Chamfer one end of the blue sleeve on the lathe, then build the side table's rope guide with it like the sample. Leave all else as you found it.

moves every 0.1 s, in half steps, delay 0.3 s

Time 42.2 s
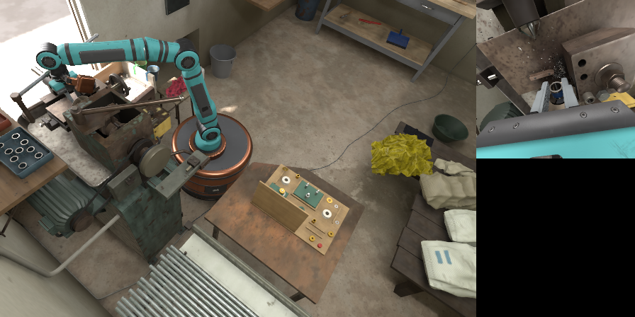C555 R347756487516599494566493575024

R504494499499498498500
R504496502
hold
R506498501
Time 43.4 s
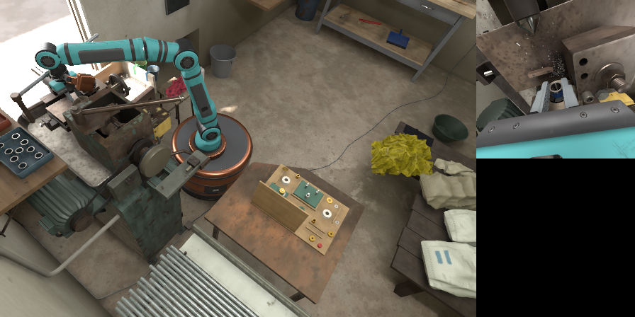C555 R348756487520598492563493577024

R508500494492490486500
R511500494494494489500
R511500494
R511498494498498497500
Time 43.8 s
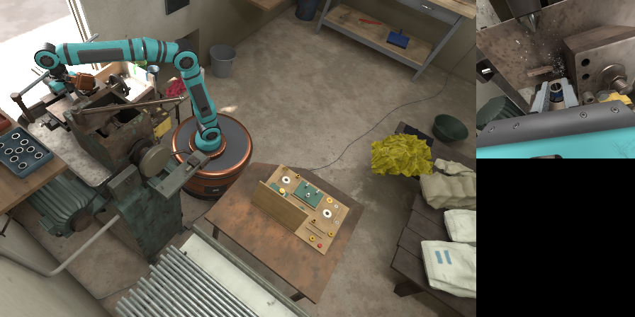C555 R348756486524597490561494579024

R509498495
R508498497
hold
hold
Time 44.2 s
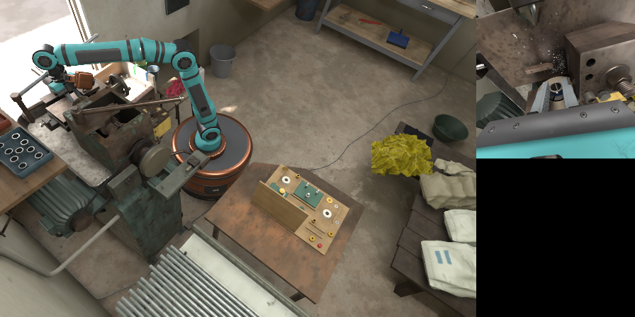C555 R349756485529595488558493581024

R504498499500500500510
R504498499500500500507
hold
hold
R501484502
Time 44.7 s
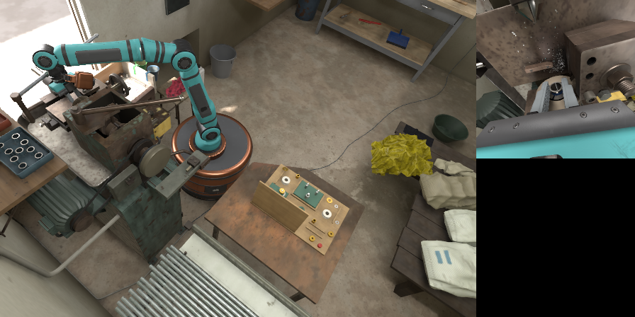C555 R350756485529595488558493581033

R498462504
R492432506499504506500
R486404511499508511500
R493390518498518514500
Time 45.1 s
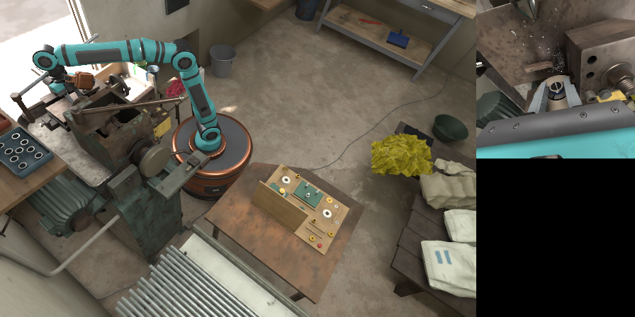C555 R350755485529595488558493581031

R514392527495528514500
R542410535495538509500
R569434543491542505500
R584456546490544497500
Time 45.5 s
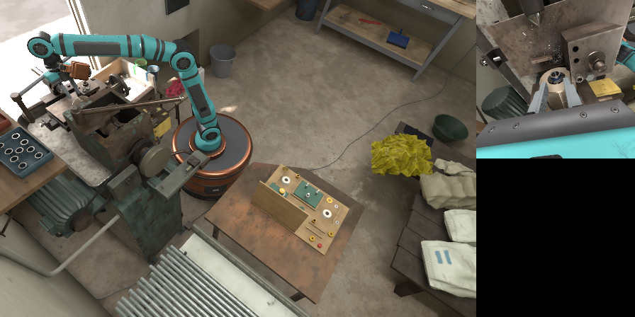C555 R347741486524596486562496578031

R592466548488544494500
R594468546487546493500
R594468544488546494500
R594466536488544494500
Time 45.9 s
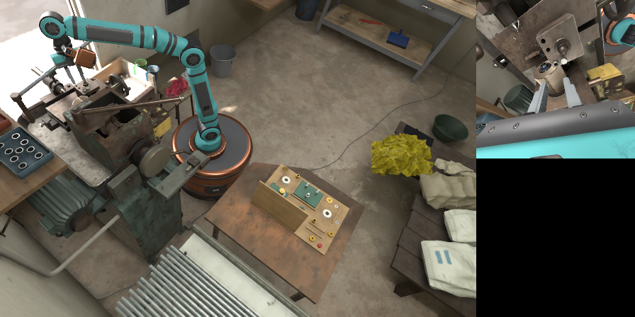C555 R357729493516596477579501561031

R592468528488544497500
R591468513486544498500
R590468502487544500500
R591468488486544501500
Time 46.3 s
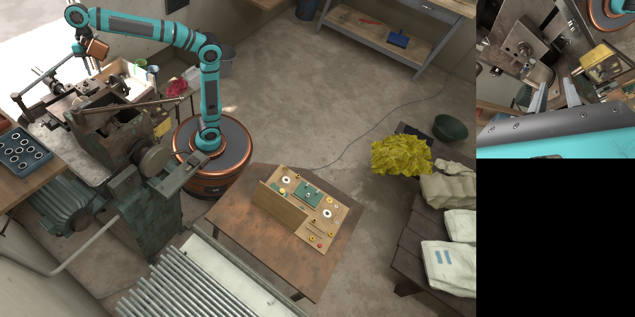C555 R373723501511593466593502536031

R589468474487544503500
R588468463486544505500
R585468452486544508500
R584468445486544508500
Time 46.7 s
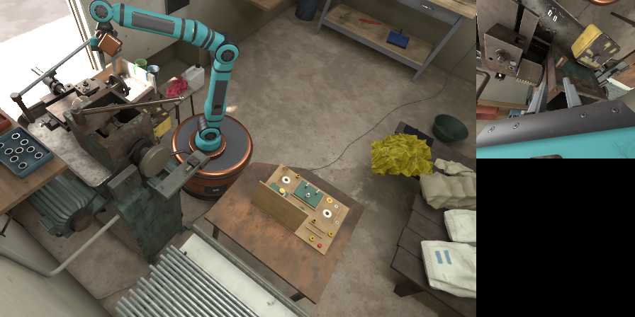C555 R389718502501590456600503509031

R584466442486544508500
R582468442486542508500
R577470446486540508500
R572472449486538508500
